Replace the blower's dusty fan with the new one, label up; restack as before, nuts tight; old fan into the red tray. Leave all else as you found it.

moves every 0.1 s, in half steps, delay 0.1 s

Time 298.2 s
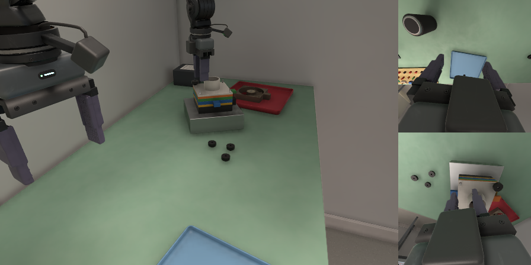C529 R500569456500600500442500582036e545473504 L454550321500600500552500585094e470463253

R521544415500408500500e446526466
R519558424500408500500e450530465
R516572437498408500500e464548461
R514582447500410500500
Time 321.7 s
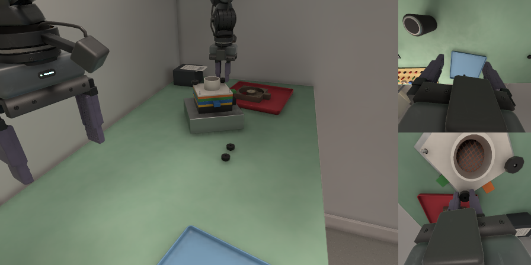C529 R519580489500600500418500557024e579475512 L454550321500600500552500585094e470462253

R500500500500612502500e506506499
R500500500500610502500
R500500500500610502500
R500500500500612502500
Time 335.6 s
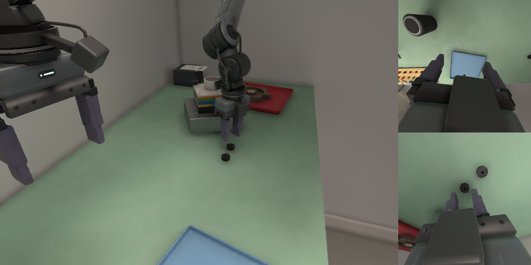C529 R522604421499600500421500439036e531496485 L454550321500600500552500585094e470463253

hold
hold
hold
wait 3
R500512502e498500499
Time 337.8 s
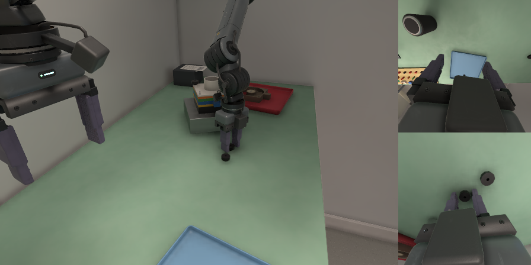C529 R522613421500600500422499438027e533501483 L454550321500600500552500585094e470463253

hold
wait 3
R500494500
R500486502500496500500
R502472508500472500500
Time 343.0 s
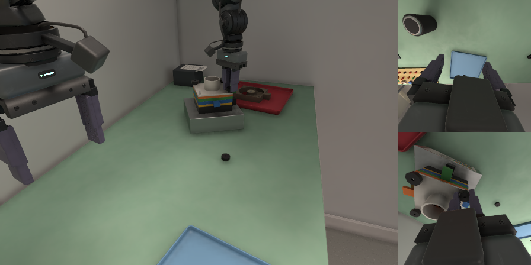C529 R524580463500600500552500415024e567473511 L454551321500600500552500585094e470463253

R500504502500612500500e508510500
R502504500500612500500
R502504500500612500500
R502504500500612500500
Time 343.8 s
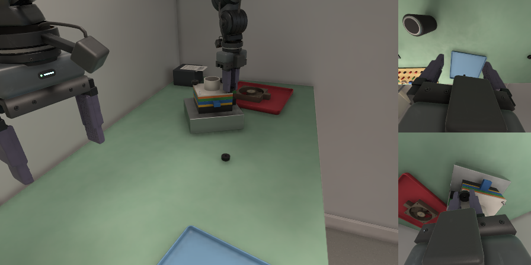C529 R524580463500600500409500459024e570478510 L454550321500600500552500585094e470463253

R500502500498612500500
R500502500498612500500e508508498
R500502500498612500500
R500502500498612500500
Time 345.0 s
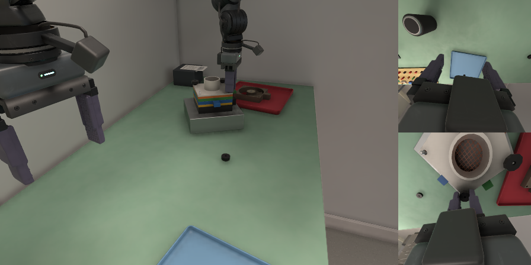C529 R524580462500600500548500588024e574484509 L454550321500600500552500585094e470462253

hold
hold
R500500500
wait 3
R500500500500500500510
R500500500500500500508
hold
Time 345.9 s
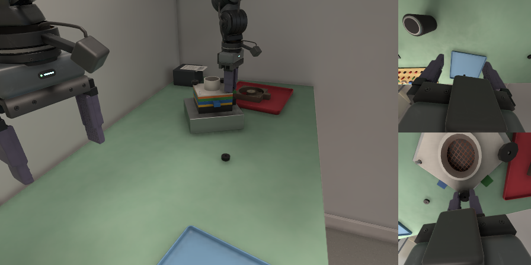C529 R524580462500600500549500587024e574484509 L454550321500600500552500585094e470462253

hold
hold
hold
R500500500500482500500
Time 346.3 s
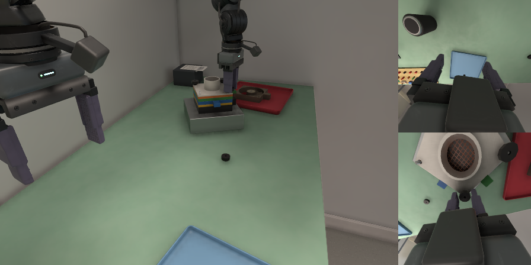C529 R524580462500600500549500587032e574484509 L454550321500600500552500585094e470462253

R498502500500440502500
R498502500500406502500
R500500500500392500500e492490502
R500500500500390500500
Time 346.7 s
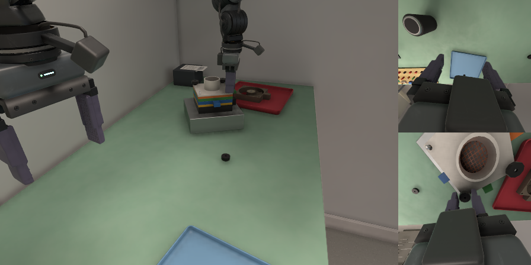C529 R524580463500600500500500600032e574483509 L454550321500600500552500585094e470462253

R500500500500390500500
R502500500500390500500e490486502
R498500500500390500500
R500500500500390500500
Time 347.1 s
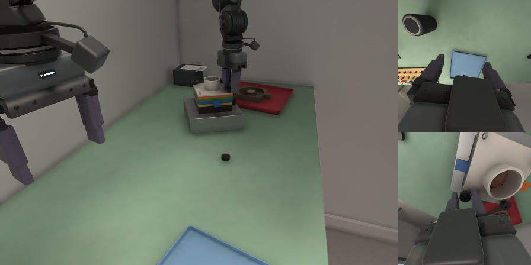C529 R524580463500600500425500566032e572480510 L454550321500600500552500585094e470462253

R502500500500390500500
R500500500500390500500
R498500500500390500500e490488502
R500500500500390502500
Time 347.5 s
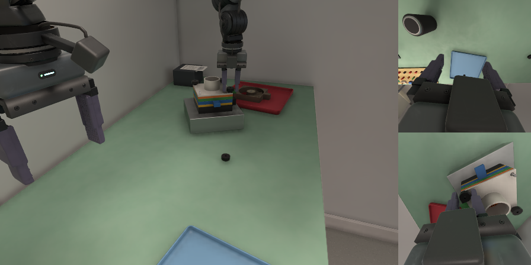C529 R524580463500600500401500487032e570478510 L454550321500600500552500585094e470462253

R500500500500390502500
R500500500500390500500e490488502
R500500500500390500500
R500500500500390500500
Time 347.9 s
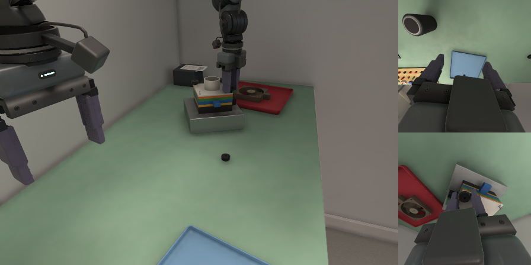C529 R524580463500600500444500417032e569476511 L454550321500600500552500585094e470463253

R502500500500392500500e490486500
R498500500500390500500
R498500500500390500500
R500500500500390500500
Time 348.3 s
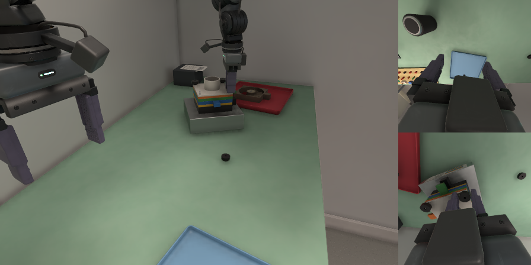C529 R524580463500600500525500403032e566474511 L454550321500600500552500585094e470462253

R502500500500390500500e490488500
R500500500500390500500
R500500500500390500500
R500500500500390500500e490484502
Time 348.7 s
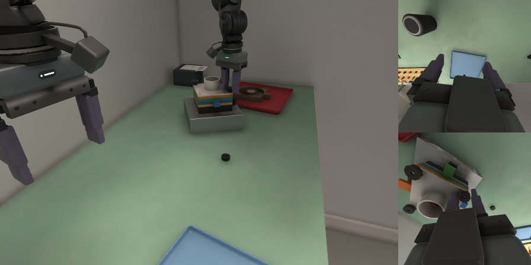C529 R524580463500600500589500454032e564471511 L454550321500600500552500585094e470462253

R500500500498390500500
R500498500500408500500
R500500500500452500500
R500500500500486500500
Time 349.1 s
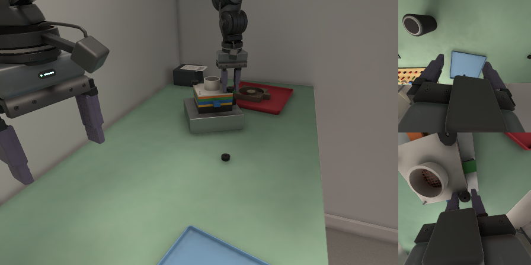C529 R524580463500600500597500525032e563469511 L454550321500600500552500585094e470462253

R500500500
hold
R500500500500502500486
hold
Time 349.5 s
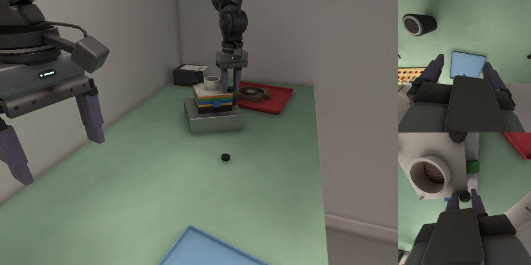C529 R524580463500600500596500526032e563469511 L454550321500600500552500585094e470462253

R500500500500500500500
hold
hold
hold
R500500500500518500500
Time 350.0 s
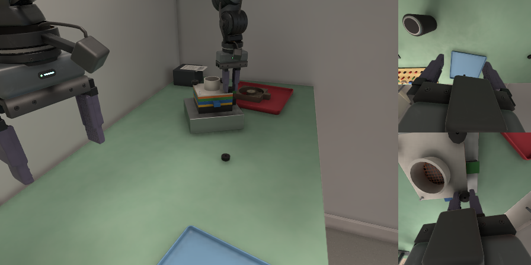C529 R524580463500600500596500526024e563469511 L454550321500600500552500585094e470462253

R500500500500560500490e504504501
R500500500500596500500
R500500500500608500500
R500500500500610500500e508510500
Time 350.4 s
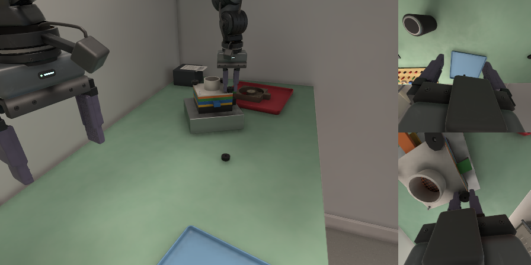C529 R524580463500600500597500475024e564471511 L454550321500600500552500585094e470462253

R500500500500610500500
R500500500500610500500
R500500500500610500500
R500500500500610500500
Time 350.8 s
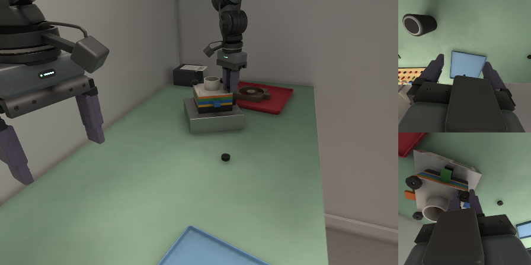C529 R524580463500600500545500411024e567474511 L454550321500600500552500585094e470462253

R500500500500610500500e506506501
R500500500500610500500
R500500500500608500500
R500500500500610500500
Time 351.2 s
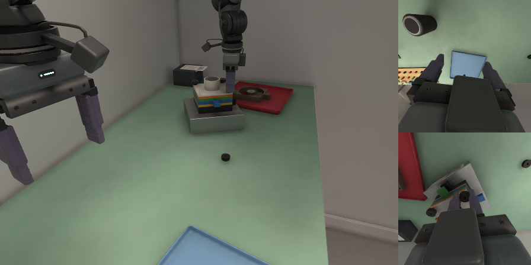C529 R524580463500600500454500411024e569476510 L454550321500600500552500585094e470462253

R500500500500610500500
R500500500500610500500e506506501
R500500500500610500500
R500500500500610500500
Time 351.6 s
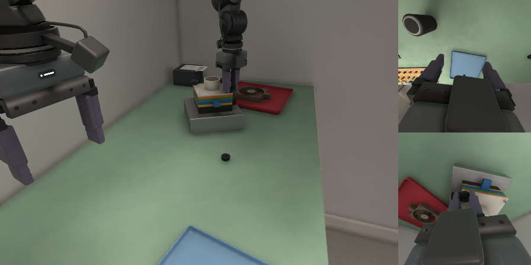C529 R524580463500600500406500466024e570478510 L454550321500600500552500585094e470462253

R500500500500610500500
R500500500500610500500e506506499
R500500500500610500500
R500498500500610500500
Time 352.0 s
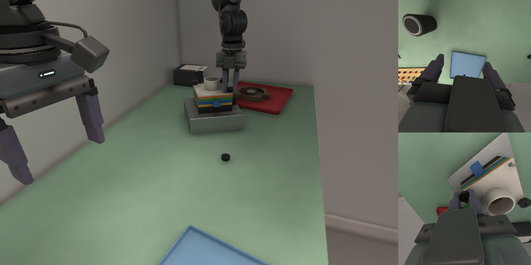C529 R524580463500600500412500547024e572481510 L454550321500600500552500585094e470462253

R500498500500610500500
R500498500500610500500e504506499
R500498500500610500500
R500498500500610500500
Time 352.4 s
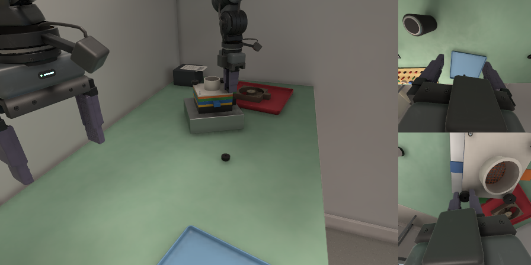C529 R524580463500600500477500597024e574483509 L454550321500600500552500585094e470462253

R500498500500610500500
R500498500500592500500e502504500
R500498500500548500500
R500498500500514500500
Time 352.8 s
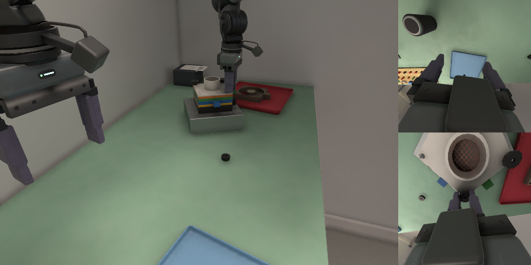C529 R524580463500600500548500588024e574484509 L454550321500600500552500585094e470463253

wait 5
R500496500
hold
hold
R500496500500500500510
R500496500500500500508
hold
hold
hold
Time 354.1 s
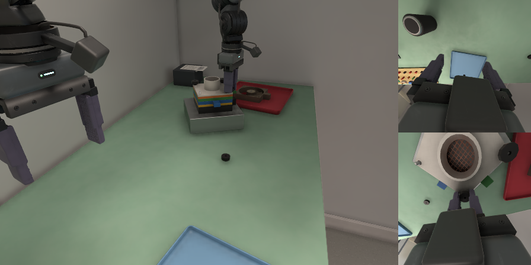C529 R524580463500600500550500587026e574484509 L454550321500600500552500585094e470463253

hold
R500502500500482500500
R500502500500438500500
R500500500500402500500
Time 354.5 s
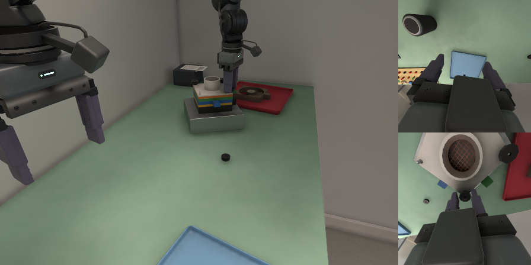C529 R524580462500600500530500595032e574484509 L454550321500600500552500585094e470463253

R500500500500390500500e493486504
R500500500500390500500
R499500502500390500500
R500500500500388500500
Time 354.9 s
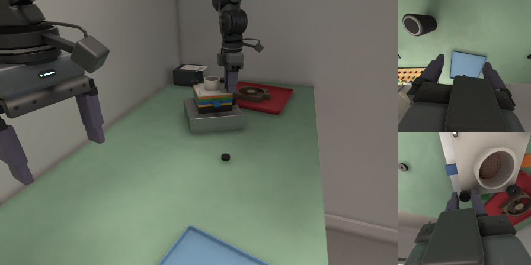C529 R524580463500600500458500591032e573482510 L454550321500600500552500585094e470462253

R500498500500388500500e492490502
R502500500500388500500
R500500500500390502500
R500500500500390500500e490490500
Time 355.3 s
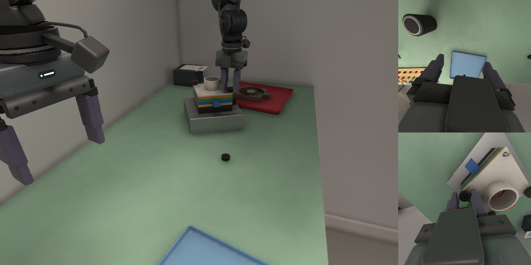C529 R524580463500600500404500527032e572480510 L454550321500600500552500585094e470462253

R500500500500388500500
R498500500500388500500e490488502
R502500500500388500500
R500498500500390502500
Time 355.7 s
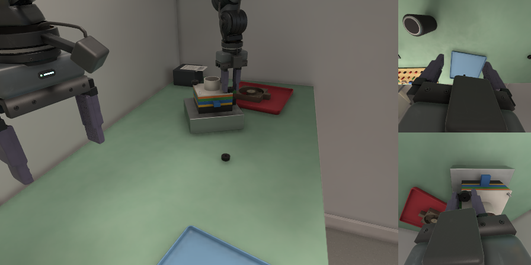C529 R524580463500600500417500445032e570477510 L454551321500600500552500585094e470462253

R500500500500390500500e490486502
R500500500500388500500
R498500500500388500500
R502500500500390500500e488484501
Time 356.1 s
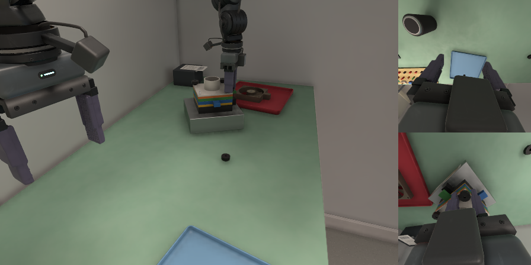C529 R524580463500600500498500400032e568475511 L454550321500600500552500585094e470462253

R500500500500390500500
R500500500500388500500
R500500500500388500500
R500500500500406500500
